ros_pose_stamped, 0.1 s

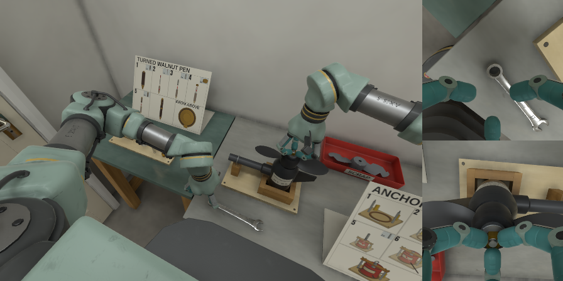R 535 -41 226, 0 0 -100, 41 91 0, 12, tips 0 -14 132, 13 7 132, -11 7 132. L 361 169 85, 10 -8 -99, 98 -15 11, 39, tips 0 28 133, 24 -14 132, -24 -14 132. Base. Head 25 48. Camera 98 35 691, 60 28 -75, 42 -91 0
right_pose: {position: {x: 0.5354, y: -0.0412, z: 0.2259}, orientation: {x: -0.209, y: -0.978, z: 0.000, w: 0.002}}
right_gripper: {position: 0.0122}
right_thumb: {thumb_x: 0.0000, thumb_y: -0.0144, thumb_z: 0.1316}
right_index: {index_x: 0.0130, index_y: 0.0070, index_z: 0.1325}
right_middle: {middle_x: -0.0114, middle_y: 0.0065, middle_z: 0.1319}
left_pose: {position: {x: 0.3606, y: 0.1693, z: 0.0854}, orientation: {x: 0.758, y: 0.649, z: 0.012, w: 0.061}}
left_gripper: {position: 0.0392}
left_thumb: {thumb_x: 0.0000, thumb_y: 0.0281, thumb_z: 0.1325}
left_index: {index_x: 0.0238, index_y: -0.0136, index_z: 0.1322}
left_middle: {middle_x: -0.0235, middle_y: -0.0138, middle_z: 0.1322}
base: {forward: 0.0000, left: 0.0000, turn_left: 0.000}
head: {pan: 0.437, tilt: 0.838}

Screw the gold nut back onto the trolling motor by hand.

right_pose: {position: {x: 0.5354, y: -0.0419, z: 0.2244}, orientation: {x: 0.064, y: -0.998, z: 0.001, w: 0.003}}
right_gripper: {position: 0.0185}
right_thumb: {thumb_x: 0.0000, thumb_y: -0.0184, thumb_z: 0.1316}
right_index: {index_x: 0.0160, index_y: 0.0090, index_z: 0.1325}
right_middle: {middle_x: -0.0144, middle_y: 0.0085, middle_z: 0.1319}
left_pose: {position: {x: 0.3607, y: 0.1691, z: 0.0854}, orientation: {x: 0.758, y: 0.649, z: 0.012, w: 0.061}}
left_gripper: {position: 0.0394}
left_index: {index_x: 0.0237, index_y: -0.0136, index_z: 0.1318}
left_middle: {middle_x: -0.0238, middle_y: -0.0137, middle_z: 0.1319}
head: {pan: 0.435, tilt: 0.838}
